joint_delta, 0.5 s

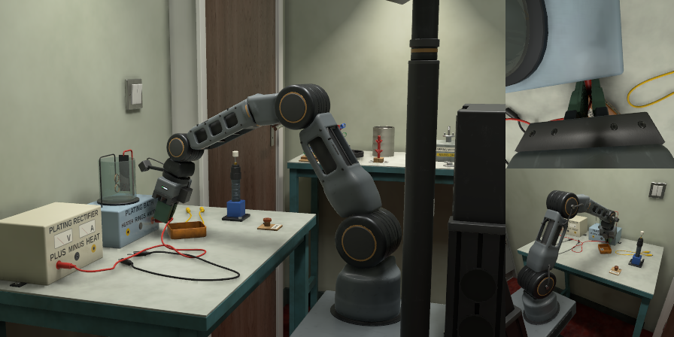R joints 10 24 91 6 45 -15, 597 -81 47, 35 1 -94, 3 -100 0, 10. Torso joints 345. Base. Camera -190 1320 416, 36 -92 -16, -93 -36 -1

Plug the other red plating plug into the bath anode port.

R500501508511464491490
